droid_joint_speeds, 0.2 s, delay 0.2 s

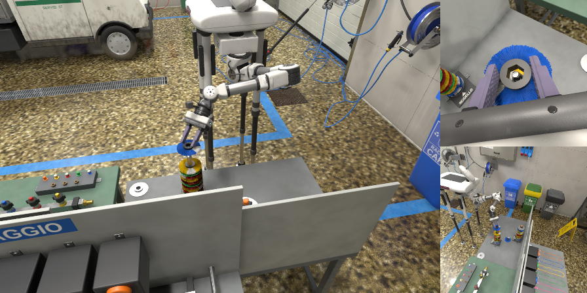R joints -30 107 87 122 -59 -53 115, 707 -340 366, 57 -55 -62, -70 -71 -1, 42. Torso joints 668. Base. Camera 1588 -380 1079, -75 15 -65, 21 98 -2

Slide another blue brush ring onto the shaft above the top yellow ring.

[0.08, -0.03, 0.07, -0.10, 0.00, -0.02, 0.00, 0.71, 0.000, 0.000, 0.000, 0.00]
